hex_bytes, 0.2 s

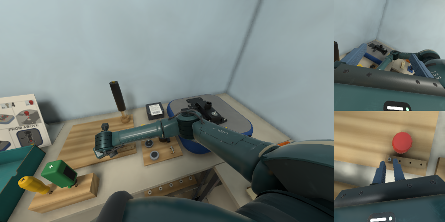R -275 508 316, -29 87 39, 79 -1 62, 20. L -317 39 166, 82 7 57, 57 -15 -80, 110. Base. Head -21 39. Camera 570, 0 63 78, 100 0 0

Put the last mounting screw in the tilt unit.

8157F881F800800800D28800800800800800800000800800800800800
